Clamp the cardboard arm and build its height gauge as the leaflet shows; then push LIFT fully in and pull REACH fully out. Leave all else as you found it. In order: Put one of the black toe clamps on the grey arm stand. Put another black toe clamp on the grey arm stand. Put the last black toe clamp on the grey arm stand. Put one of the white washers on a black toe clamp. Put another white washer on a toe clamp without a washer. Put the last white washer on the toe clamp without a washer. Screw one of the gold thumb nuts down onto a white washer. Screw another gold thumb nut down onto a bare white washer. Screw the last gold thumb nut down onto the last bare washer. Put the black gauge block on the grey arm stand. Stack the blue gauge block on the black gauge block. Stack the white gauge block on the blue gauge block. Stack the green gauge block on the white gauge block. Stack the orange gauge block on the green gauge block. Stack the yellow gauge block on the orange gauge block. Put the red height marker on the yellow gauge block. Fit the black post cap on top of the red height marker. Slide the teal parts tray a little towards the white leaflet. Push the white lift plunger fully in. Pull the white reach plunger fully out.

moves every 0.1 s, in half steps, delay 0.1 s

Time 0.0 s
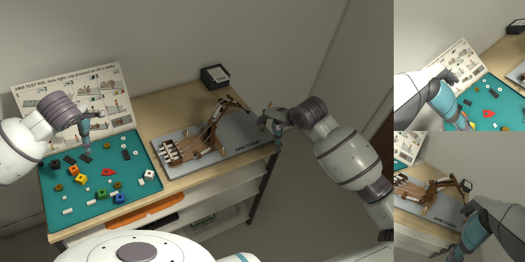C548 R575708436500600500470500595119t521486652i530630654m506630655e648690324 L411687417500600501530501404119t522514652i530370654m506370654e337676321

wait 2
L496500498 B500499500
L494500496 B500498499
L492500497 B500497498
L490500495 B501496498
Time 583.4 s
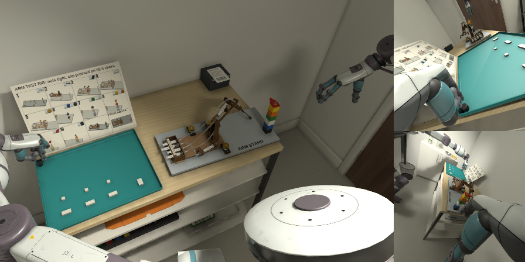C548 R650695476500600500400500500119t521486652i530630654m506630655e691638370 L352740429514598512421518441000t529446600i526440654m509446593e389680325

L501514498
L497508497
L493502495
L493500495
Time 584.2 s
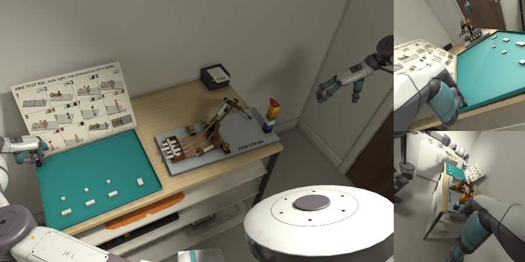C548 R650695476500600500400500500119t521486652i530630654m506630655e691638371 L351741428513598512421518441000t529446600i526440654m509446593e389681325

L500468500
L501464498
L499462497
L498462499
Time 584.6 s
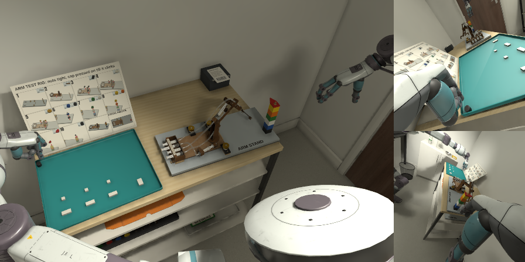C548 R650695476500600500400500500119t521486652i530630654m506630655e691638371 L351734428513598512421518441000t529446600i526440654m509446593e389678324

L498466499
L498482499
hold
L500500500
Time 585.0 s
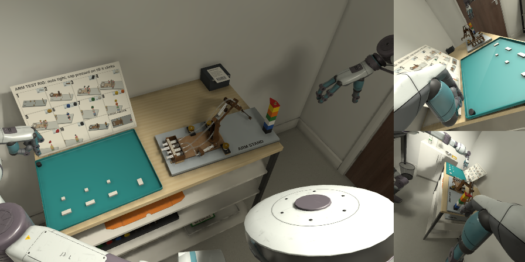C548 R650695476500600500400500500119t521486652i530630654m506630655e691638371 L351728428513598512421518441000t529446600i526440654m509446593e389676324

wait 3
Lt500499502i499495501
Lt499502521i497479505
Lt496522546i496461505
Lt493550550i496440499
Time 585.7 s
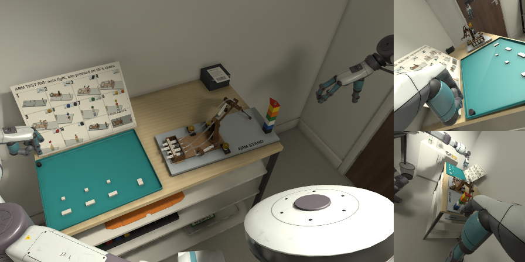C548 R650695476500600500400500500119t521486652i530630654m506630655e691638370 L351728428513598512421518441000t529446612i524430656m509446593e389676324

Lt493563531i498453497
Lt497543510i500465494
Lt499523499i500483496
Lt500509498
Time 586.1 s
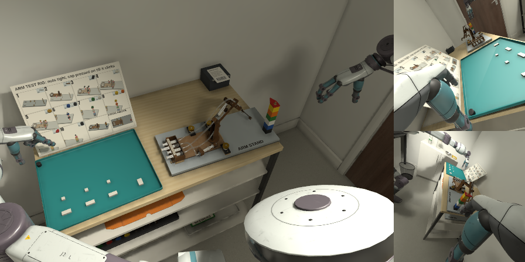C548 R650695476500600500400500500119t521486652i530630654m506630655e691638370 L351728428513598512421518441076t522507654i522375654m509446593e389676324

hold
L497510497498504504500t500495501i500503501
L492526494494508508500t500490501i500507502
L490536494491510511500t500489501i500510502
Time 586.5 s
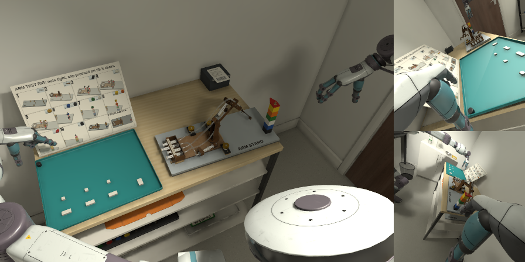C548 R650695475500600500400500500119t521486652i530630654m506630655e691638370 L350730427512599511420516442080t522510653i522372653m509446593e389676324

L493534495491510511500t500490500i500511501
L495524496494506508500t499490500i499511500
L497512497496504505500t499490500i499510500
L499506497t500490499i500510500
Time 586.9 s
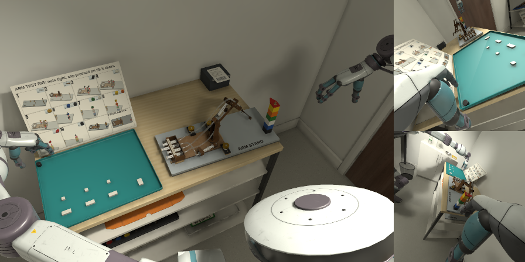C548 R650695476500600500400500500119t521486652i530630654m506630655e691638370 L348736426505600505416507446059t521496654i521387655m509446593e390677328

L500502500499500502500t500490494i500510495
Lt501490489i501510491
Lt502490484i502509486
Lt502494487i503508485
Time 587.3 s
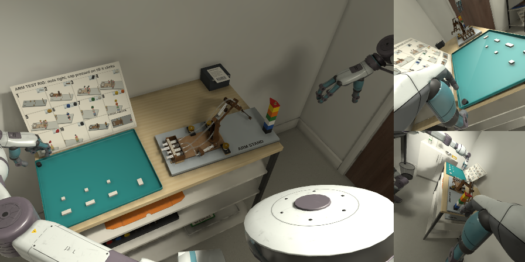C548 R650695476500600500400500500119t521486652i530630654m506630655e691638371 L348737426504600504416506447038t522482646i522401648m509446593e391677329

Lt502494490i503509489
Lt501493495i502509495
Lt500495498i500503499
Lt500494499i500503500
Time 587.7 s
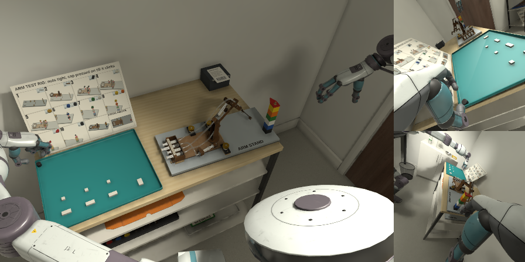C548 R650695476500600500400500500119t521486652i530630654m506630655e691638370 L348737426504600504416506447024t524473633i525413635m509446593e391677329

Lt500502502
Lt500499499i501507498m500500498
Lt500501500i500501500m500500499
Lt500496499i500501500
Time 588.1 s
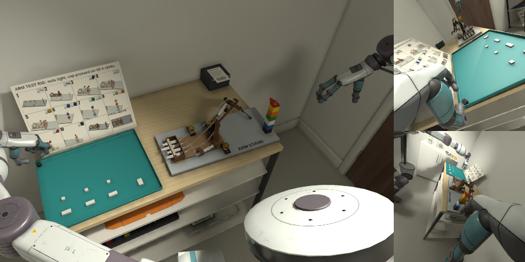C548 R650695476500600500400500500119t521486652i530630654m506630655e691638370 L348737426504600504416506447020t524472634i526417634m509446592e391677329

Lt500497499i500502500
Lt500492497i501508497m500500497
Lt500498500i500500501m500500501
L500512500t500498500i500501500m500500501
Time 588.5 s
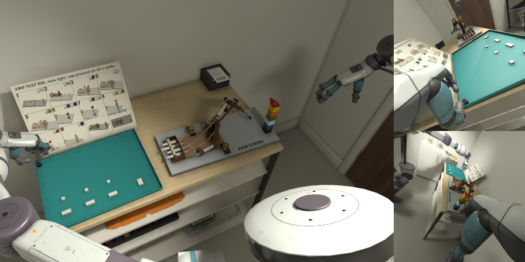C548 R650695476500600500400500500119t521486652i530630654m506630655e691638370 L348737426504600504416506447013t524466632i526421633m509446591e391677329

L502528496t500502502i499495502e498504495
L502538496t500501501m500500501e498504499
L501536498e500512500
L500530500e502510505
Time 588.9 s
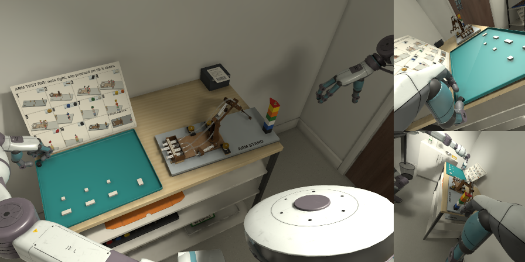C548 R650695476500600500400500500119t521486652i530630654m506630655e691639371 L348743426504600504416506447015t524467633i525417635m509446593e390678328

L500524500e502510505
L500510500
hold
L498500499
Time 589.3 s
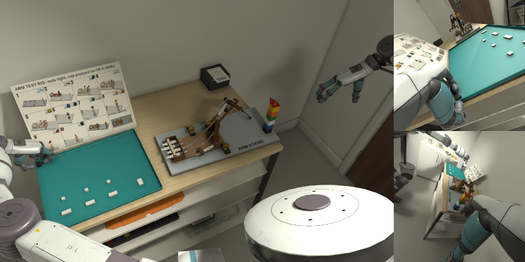C548 R650695476500600500400500500119t521486652i530630654m506630655e691638370 L349747425504600504415506447016t524467633i525416635m509446593e391680329

Li500501500
Lt500496500i501504500
Lt500495500i501505500
Li501505500
Lt500502500i500505500
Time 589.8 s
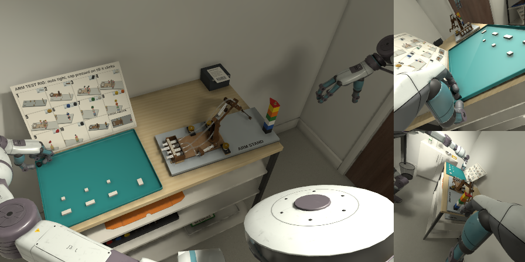C548 R650695476500600500400500500119t521486652i530630654m506630655e691638370 L348747425504600504416506447011t524464633i526419635m509446593e391680329

L502500501i500505500
Li500505500
Li501505500
Li501505500
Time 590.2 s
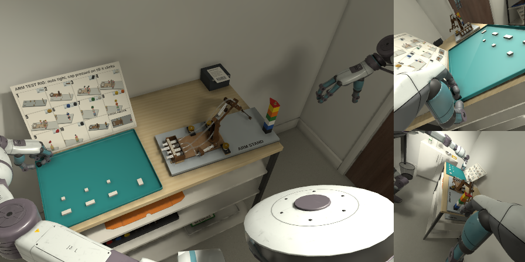C548 R650695476500600500400500500119t521486652i530630654m506630655e691638370 L349747426504600504415506447010t524466633i527425635m509446593e391680329

Lt500499499i500501499
Lt500496499i500502498m500500498
Lt501493498i501505497m500501496
Lt501492497i502507496
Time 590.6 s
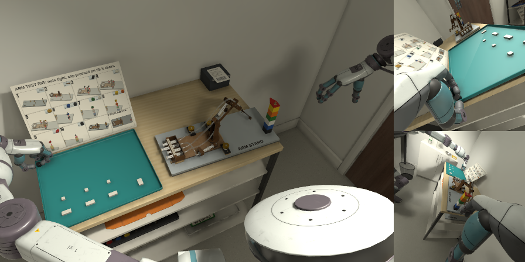C548 R650695476500600500400500500119t521486652i530630654m506630655e691638370 L349747426504600504415506447009t524466633i527427635m509446593e391680329

Lm500500496
Lt500492497i501509496m500500496
Lm500500496
Lt501493498m500500496
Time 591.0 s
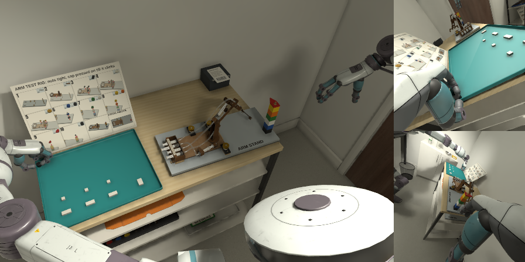C548 R650695476500600500400500500119t521486652i530630654m506630655e691638371 L349747425504600504416506447006t524463633i528427635m509446587e391680329

Lm500500496
Lm500500496
Lm500500496
Lm500499497
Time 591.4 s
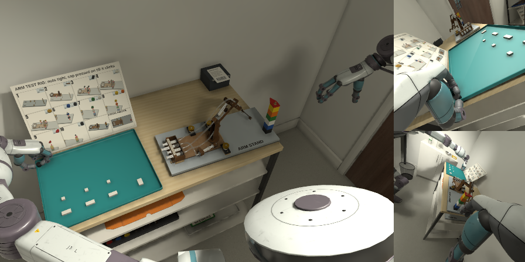C548 R650695476500600500400500500119t521486652i530630654m506630655e691638370 L349747425504600504415506447006t524463633i527428635m509446582e391680329

hold
Lm500498499
Lm500499499
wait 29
L500496500
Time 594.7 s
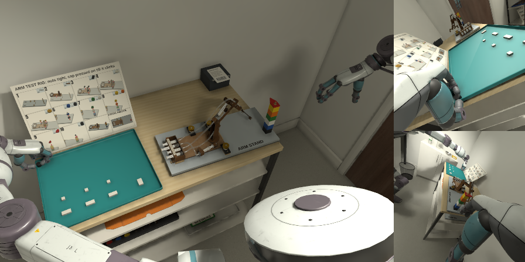C548 R650695476500600500400500500119t521486652i530630654m506630655e691638370 L349747425504600504415506447007t524463633i527428635m509444579e391680329

L500490500
L500486500
L500480500
L500474500t500492497
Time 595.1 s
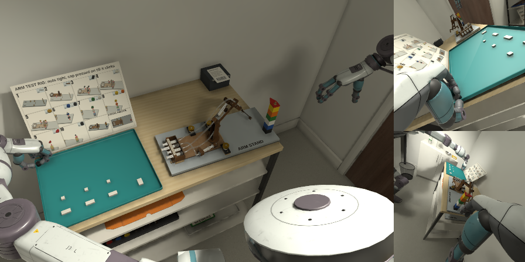C548 R650695476500600500400500500119t521486652i530630654m506630655e691638371 L349745426504600504415506447007t524463633i527428636m509444579e391680329

L500470500
L500468500
L498470499
L498478499i502509496
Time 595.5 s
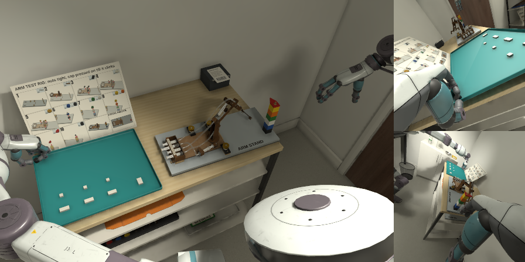C548 R650695476500600500400500500119t521486652i530630654m506630655e691638371 L349739426504600504415506447007t523463633i527427636m509444579e390678328

hold
L500496500
hold
hold
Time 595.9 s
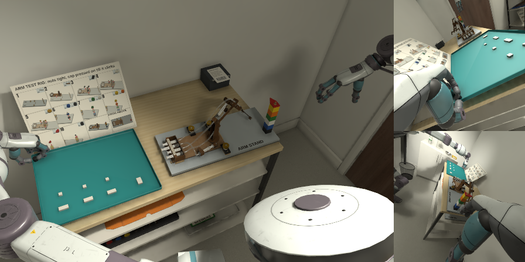C548 R650695476500600500400500500119t521486652i530630654m506630655e691638370 L348737425504600504415506447007t523463633i528428636m509444579e390677328

Lt502492496
hold
hold
hold
hold
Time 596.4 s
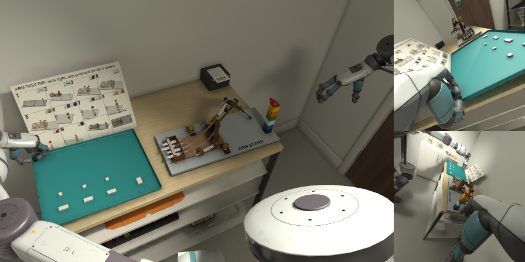C548 R650695476500600500400500500119t521486652i530630654m506630655e691638370 L348737425504600504416506447007t524463633i528428636m509444579e390677328

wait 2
L528490505
L557482513
L582476517500502500500e484484450
L596472518e484480459
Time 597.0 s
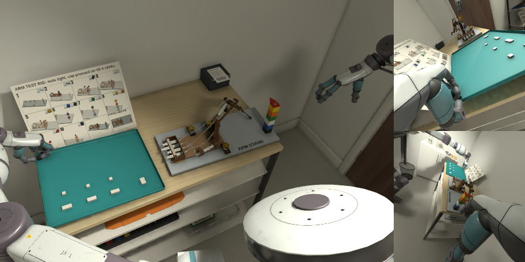C548 R650695476500600500400500500119t521486652i530630654m506630655e691638371 L354736427504600504415505447007t523463633i528428636m509444579e388676323

L604470521500502500500
L604472521
L611474524501502498500
L603474523501502498500t501494499i500504500
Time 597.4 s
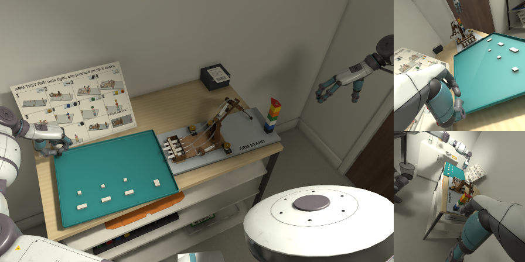C548 R650695475500600500400500500119t521486652i530630654m506630655e691638371 L375730431503600503415505448000t524458631i529436632m509444579e386673315

L601474522501502498500t500503504i499496504m500501514e499490497
L599476521501502498500t499500504i499498504e501488503
L599476521501502498500t499497502e503490510
L601478522501502498500t499494500e504490512
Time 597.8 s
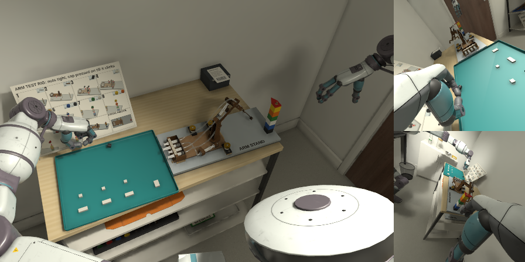C548 R650695476500600500400500500119t521486652i530630654m506630655e691638371 L398724436503600503414504450000t525457633i528434635m509446589e386671315

L602478520501502498500t500494500
L602476520501502498500t500498500
L601474522501504498500t501497499i501504498m500500499
L601476522t500499498i500503498m500500496e512486535
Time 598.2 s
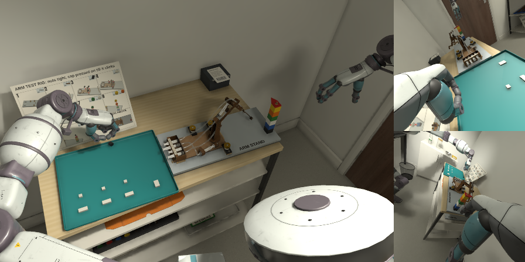C548 R650695476500600500400500500119t521486652i530630654m506630655e691639371 L420719441503600504413505451000t524451634i528434636m509445592e387670318

L601478522500502500500t500499499e513484536
L604476521i500502499m500500496e514486538
L601478522m500500497e516486539
L601476522501502498500m500500497e518484540
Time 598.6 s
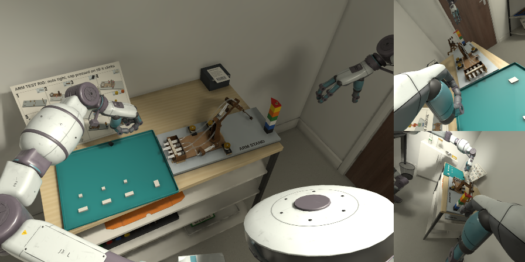C548 R650695476500600500400500500119t521486652i530630654m506630655e691638371 L443714445503600503412504452000t524452633i528435635m509445588e390667326

L601476522e521482548
L602478520500504500500e523482549
L602480520e527484550
L601476522e531480552
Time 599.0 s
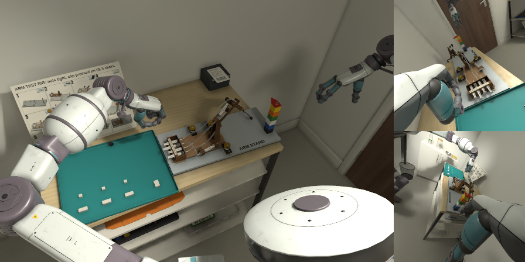C548 R650695475500600500400500500119t521486652i530630654m506630655e691639371 L465709450503600503411504454000t524452633i528435636m509445586e395663337

L601478522503502499500e534484555
L604478521e536482554
L602482520500502500500e542478556
L601480522500502500500e545478558
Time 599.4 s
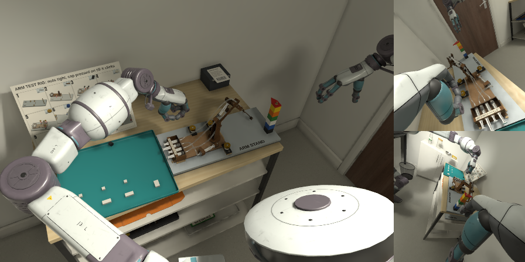C548 R650695476500600500400500500119t521486652i530630654m506630655e691638371 L488704455503600503411504455000t524452633i528435636m509445586e403658349

L601482522e548480557
L604478521503502499500e552474556
L602482520e555478555
L604480521501502498500e558482554
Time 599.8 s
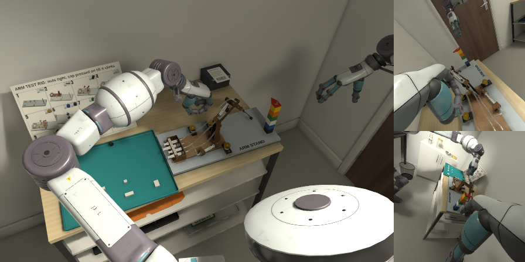C548 R650695476500600500400500500119t521486652i530630654m506630655e691638371 L510700459503600503410504457000t524452633i528435636m509445586e414653362

L603484523500502500500e564480555
L603484523502502501500e567482553
L604484521502502501500e570480551
L604484521e573478548
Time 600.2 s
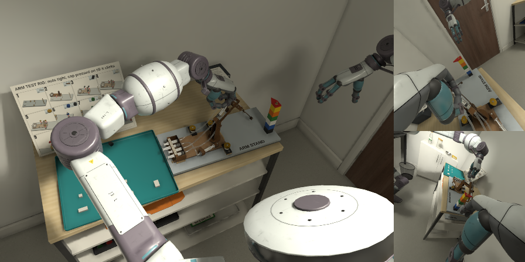C548 R650695476500600500400500500119t521486652i530630654m506630655e691638371 L533696464502600503409503458000t524452633i528435636m509445586e428649374

L602488520501502498500i500501499e574486546
L604488521t500499499e576488542
L601490522502502501500e582490542
L597492521502502501500e582490538
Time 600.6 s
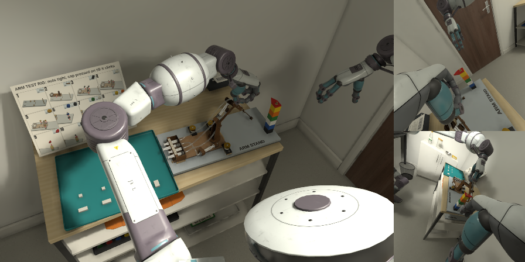C548 R650695476500600500400500500119t521486652i530630654m506630655e691638370 L556693469503600502409504459000t524452633i528435635m509445586e445645385

L590496518503502499500e574492531
L578498515503502499500e565496525
L564500513
L552500511
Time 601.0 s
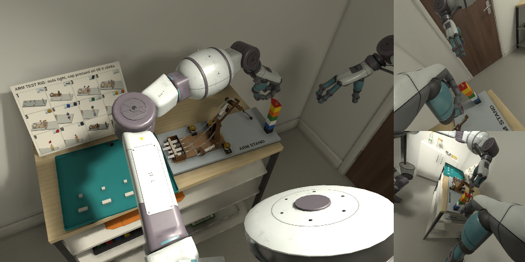C548 R650695475500600500400500500119t521486652i530630654m506630655e691638371 L576692473502600503408503461000t524452633i528435635m509445586e462643392

L541502510
L534502507
L524504505
L516504502500502500500e517500505
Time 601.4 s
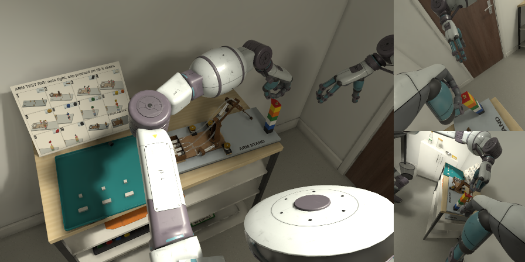C548 R650695476500600500400500500119t521486652i530630654m506630655e691638371 L585692475503600503408503461000t524452633i528435635m509445586e471644395

L508502501e508498501
L504500500e504494500
Le500500500
Lt500498499i500502499
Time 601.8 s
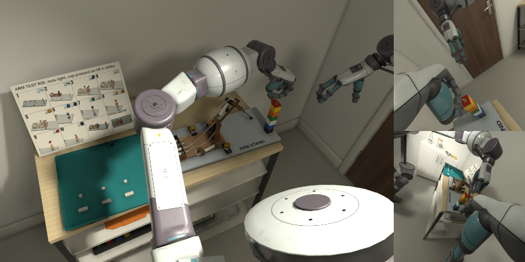C548 R650695476500600500400500500119t521486652i530630654m506630655e691638370 L588692476503600503408503462000t524452633i528435635m509445586e474644396

hold
hold
L473500491t501500500i500500499
L444500479498500499500t500506500i499492500m500500503e444496483
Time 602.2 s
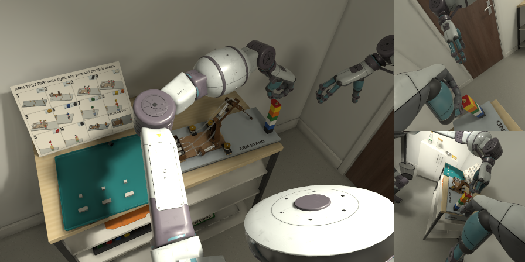C548 R650695476500600500400500500119t521486652i530630654m506630655e691638370 L588693476503600503408503462000t524452633i528435635m509445585e473644396

L416500474t500513500i498484500e418498473
L402502470496500498500t500515502i498484500e410502467
L396504470494500498500i498489500m500500503e407510464
L395510472494500500500t500505500i499495500m500500505e410514461
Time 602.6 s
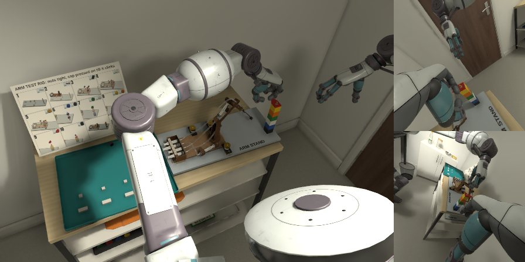C548 R650695476500600500400500500119t521486652i530630654m506630655e691638370 L572693470503600502408504462009t524463633i526421635m509445588e457644391

L393510475494500500500t500501499e415514459
L393512477
L394514480496500500500
L392516484494500500500e431520457
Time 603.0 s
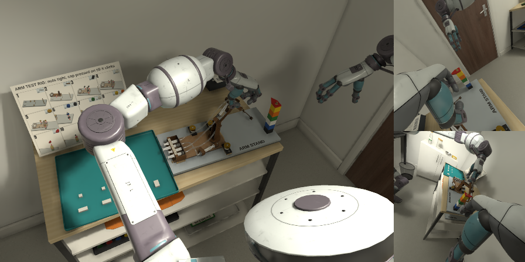C548 R650695476500600500400500500119t521486652i530630654m506630655e691639370 L549695464504600499408504461016t524467633i526416635m509445593e438648382

L393518486494500500500e436522456
L393520486494500500500e438526455
L394522489e443524455
L394524491496500500500e450520458
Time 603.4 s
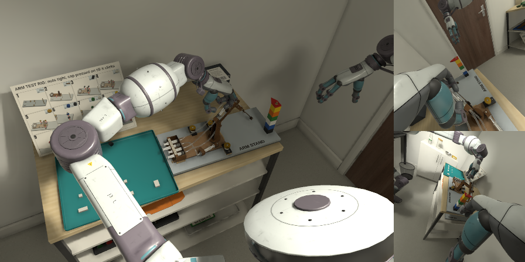C548 R650695476500600500400500500119t521486652i530630654m506630655e691638370 L526699461505600496408503461016t524467633i525416635m509445593e423653372

L395526493494500500500e454524459
L395528493e461526464
L396528496496500500500e463522463
L396528494496500500500e467520465
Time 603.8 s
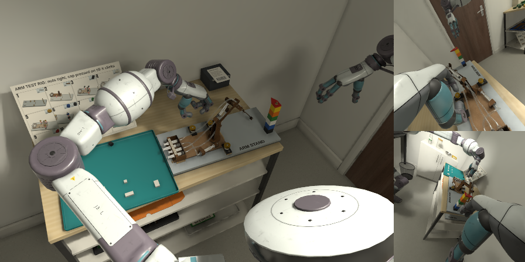C548 R650695475500600500400500500119t521486652i530630654m506630655e691639370 L502704459506600494408503461016t524467633i525416635m509445593e412659362

L396532494496500500500e468524463
L396534496496500500500e474524470
L398536497494500500500e477520471
L399534497e480516475
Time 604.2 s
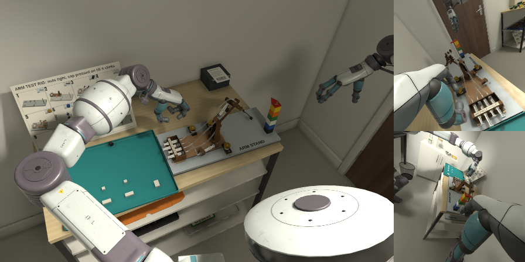C548 R650695475500600500400500500119t521486652i530630654m506630655e691638370 L479711458507599491408502461016t524467633i525416635m509445593e405664354

L398538495496500500500e482518475
L398538495496500500500
L400540496496500500500
L402544496496500500500
